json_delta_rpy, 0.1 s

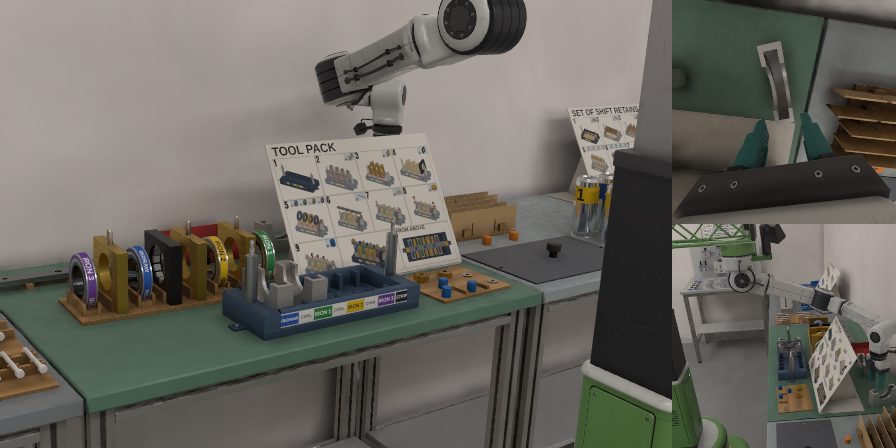R 861 -251 118, 0 1 -100, 31 -95 -1, 46. Base. Camera -753 1068 584, 78 -57 -26, -58 -81 5

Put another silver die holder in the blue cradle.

{}
